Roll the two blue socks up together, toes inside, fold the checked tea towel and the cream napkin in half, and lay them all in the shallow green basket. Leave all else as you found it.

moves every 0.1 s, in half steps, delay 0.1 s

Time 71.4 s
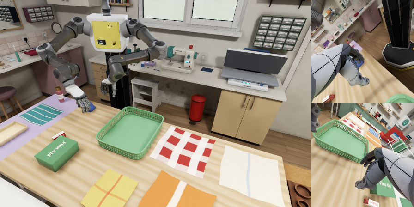C534 R394658480502600499579498439061t512513634i525590635m507589635r489590631e316601563 L427658523498600502579503439061t512488634i525410635m507411635r489410631e511590559

hold
hold
L498498504
L497498503
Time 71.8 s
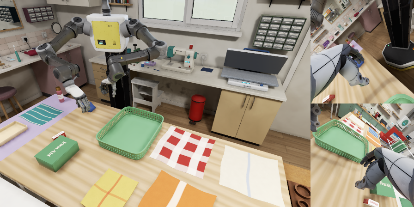C534 R394658480502600498579498439061t512513634i525590635m507589635r489590631e316601563 L427658523498600502579503439061t512488634i525410635m507411635r489410631e511590559

hold
hold
hold
B501501500
B504506502
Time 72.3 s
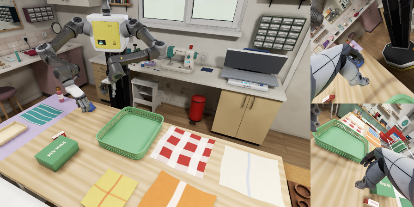C534 R394658480502600498579497439061t512513634i525590635m507589635r489590631e316601563 L427658523498600502579502439061t512488634i525410635m507411635r489410631e511590558

B509514504
B514521506
B518528507
B522534509
